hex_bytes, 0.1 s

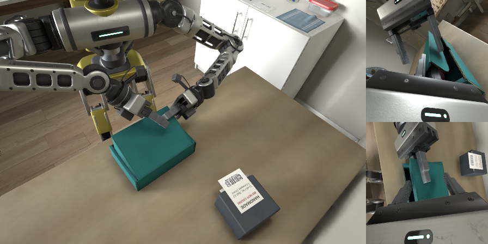R -49 520 418, 68 74 2, 55 -49 -67, 80. L -39 539 426, -71 5 -70, -25 91 32, 9. Base. Camera 642, 4 78 62, 100 -6 0

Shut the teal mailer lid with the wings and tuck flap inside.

7F37D28167E77FE7F746E7FB83680181180C887FF4800800800
